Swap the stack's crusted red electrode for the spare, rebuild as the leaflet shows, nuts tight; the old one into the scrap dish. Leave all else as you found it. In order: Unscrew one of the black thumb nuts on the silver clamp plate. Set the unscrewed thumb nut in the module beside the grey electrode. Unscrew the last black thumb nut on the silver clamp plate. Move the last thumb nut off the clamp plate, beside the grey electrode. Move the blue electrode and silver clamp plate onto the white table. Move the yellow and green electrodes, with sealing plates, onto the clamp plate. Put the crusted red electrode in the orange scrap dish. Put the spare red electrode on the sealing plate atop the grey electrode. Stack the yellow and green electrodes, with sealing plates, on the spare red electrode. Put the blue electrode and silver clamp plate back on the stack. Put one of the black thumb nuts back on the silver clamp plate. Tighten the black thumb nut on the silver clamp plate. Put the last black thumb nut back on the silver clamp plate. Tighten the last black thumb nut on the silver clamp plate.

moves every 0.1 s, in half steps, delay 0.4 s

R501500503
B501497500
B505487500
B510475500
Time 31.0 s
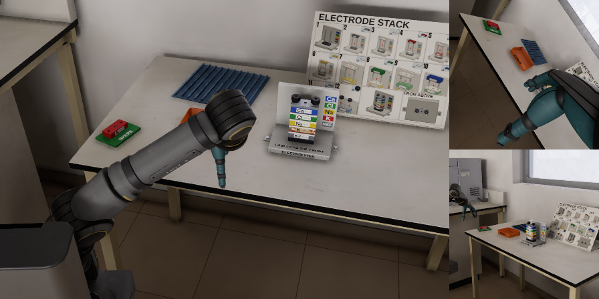C537 R501650436500600500497500600080t513490603i518589604m503590605e442648401

B514463500
B518454500
B521447500
B522443500
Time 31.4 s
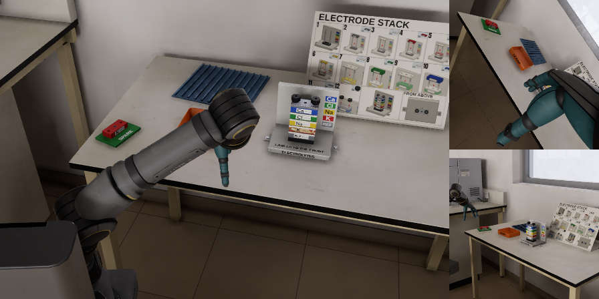C537 R506650438500600500497500600080t513490603i518589604m503590605e447648403

B522441500
B522442500
B521446500
B518454500
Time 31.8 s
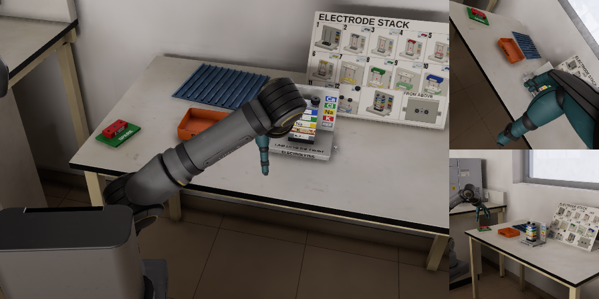C537 R528650447500600500497500600080t513490603i518589604m503590605e469648412

B514463500
B510474501
B506486501
hold
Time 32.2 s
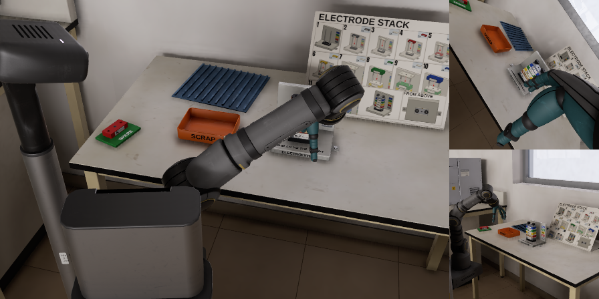C537 R552650457500600500497500600080t513490603i518589604m503590605e492648421

hold
hold
hold
R501500506
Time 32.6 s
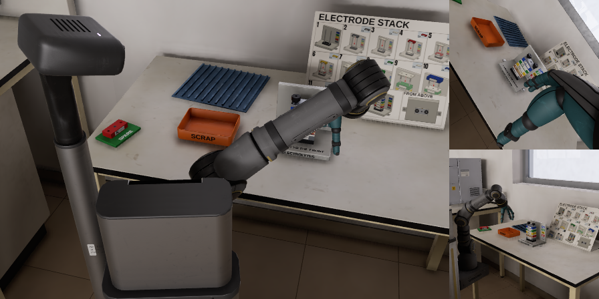C537 R559650460500600500497500600080t513490603i518589604m503590605e499648425

R498502523500502500500t500506501i500494501m500494500
R498504545500506500500t500511501i500489501m500488500
R497508574500510500500t500511501i500488501m500488500
R499510597500512500500t500512500i500489500m500488500
R498512611500512500500t500511500i500489500m500488500
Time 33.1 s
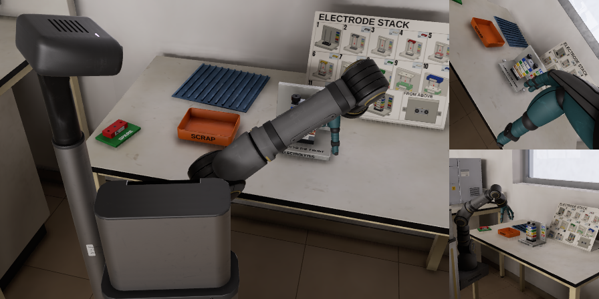C537 R558650460500600500497500600080t513490603i518589604m503589605e499648425

R498512615500514500500t500512500i500489500m500488500
R497512617500514500500t500512500i500489500m500489500
R497512620501516498500t501513499i500493499m500496499
R497512620501514498500t500499500i500498500m500498500
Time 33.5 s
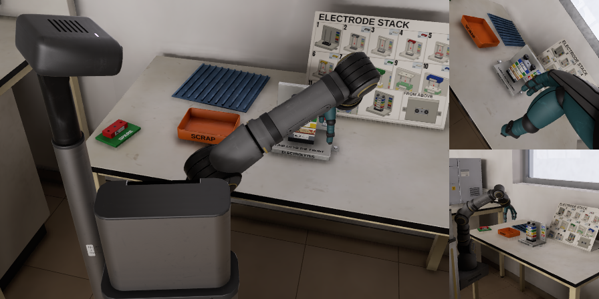C537 R558652473500600500503500600059t513503605i518574606m503575605e497646429

R498512618501516498500t500501500i500499500m500498500
R498510618501514498500t501513497i500489498m500494499
R498512618501514498500t500501500i500499500m500498500
R499516614501514498500t500511498i500493499m500496499
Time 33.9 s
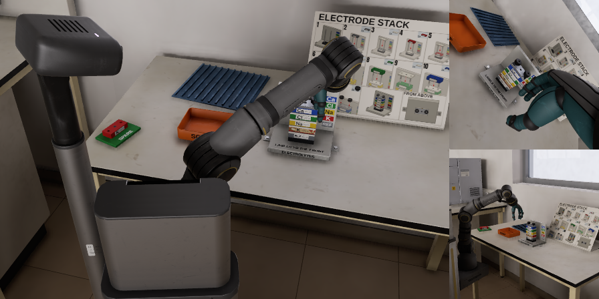C537 R557654494499600500512501599033t513517604i518562605m503564605e497644437

R500522605501514498500t499494501i500505501m500501501
R500530578501510498500
R500534546
R501526520m500501500
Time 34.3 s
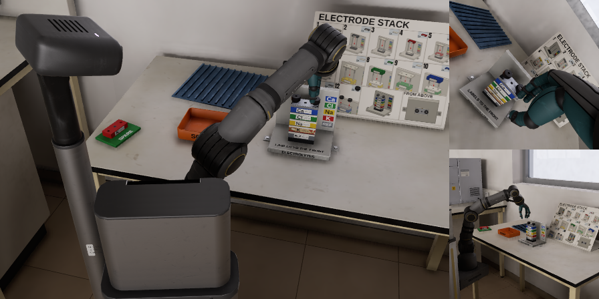C537 R557656515500600499520501598025t513522604i518558605m503561605e503646445

hold
hold
hold
hold
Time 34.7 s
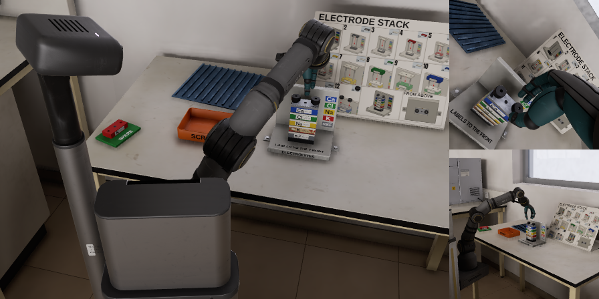C537 R557662527500600500526500597030t512518604i518561605m503561605e505647448

hold
hold
R499498504
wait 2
R500500500
hold
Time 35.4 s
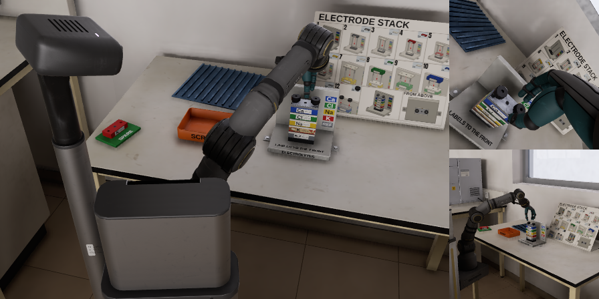C537 R557662528500600500526500597031t512517604i518561605m503562605e505647448

hold
R508484498t500501500i500499500
R522476496t501511498i500493499m500496499
R547498489t500502500i500498500m500498500
R565534484t501509498i500494499m500497499
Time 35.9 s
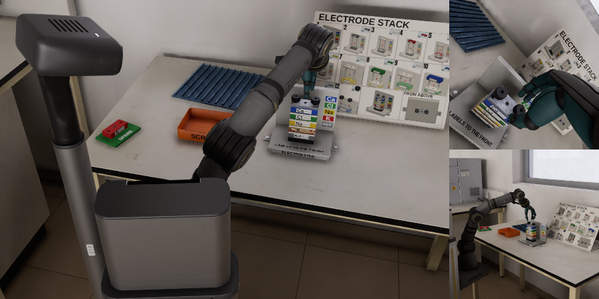C537 R557662528500600500526500597031t512517604i518561605m503562605e505647448

R555558484500502500500t502520494i499487496m500493498e520510489
R530558492t500501500i500498500m500499500e501500484
R508538498t499493502i500505501
R500518500500500500500
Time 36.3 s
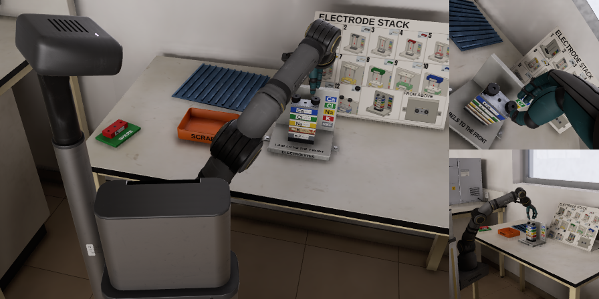C537 R564662526500600500526500597023t513523604i518557605m503559605e511650450

hold
Ri500503501
hold
R492498504
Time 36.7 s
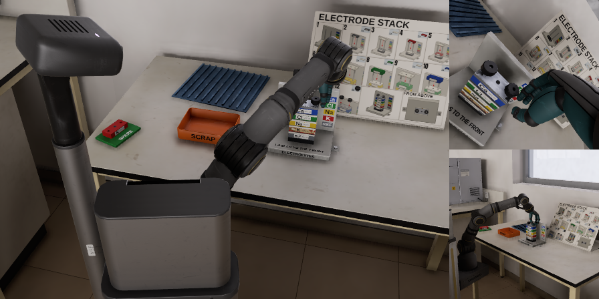C537 R568670525500600500526500596020t513524604i517556605m503558605e511650447

R455498515i501501500
R421498530
R425498555i502499500
R462498566i504489499
R536500540i501494499m502493499
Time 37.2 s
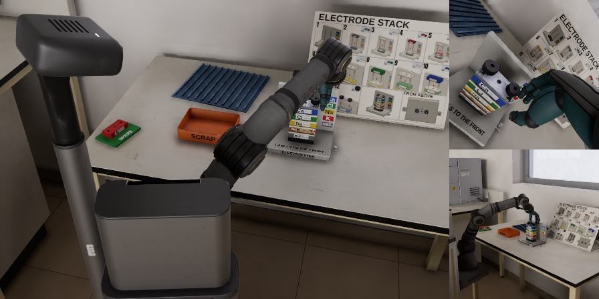C537 R567670525500600500526500596025t512521604i517559606m503558605e509649447

R585502501i500498500
R569502460
R529502437
R461502461t490508499e442462454
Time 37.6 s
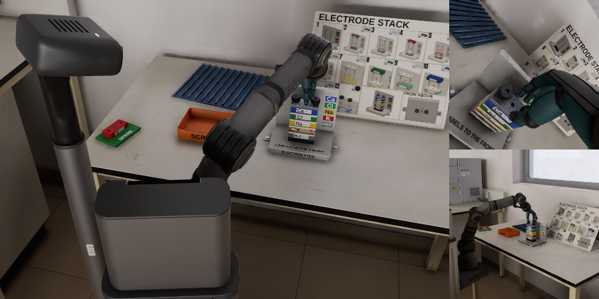C537 R558670533500600500526500596026t512521604i518559605m503559605e509649451

R414498501t497502500e421456474
R426500544t500501500e460478509
R467502562t501500500i501488498
R540500537i500496499m501493498
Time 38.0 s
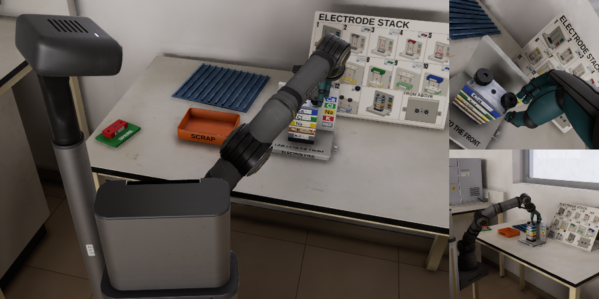C537 R567670527500600500526500596026t514519605i518559606m504558605e510649447

R584502502m500499500
R567502459i500501500
R528502439
R460500463t490508499
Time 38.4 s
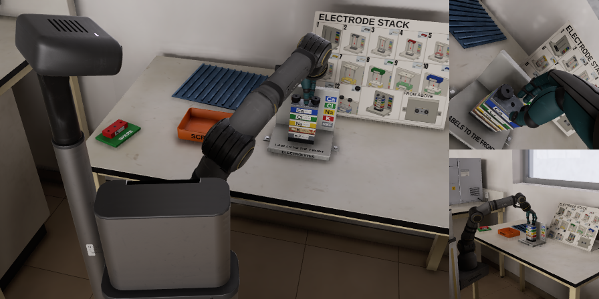C537 R559670533500600500526500596024t513521605i518558605m504559605e509649451

R416498502t497502499
R426500544t499501500
R468502560t501499500i501488499m501496499
R540500537i500496500m501493498
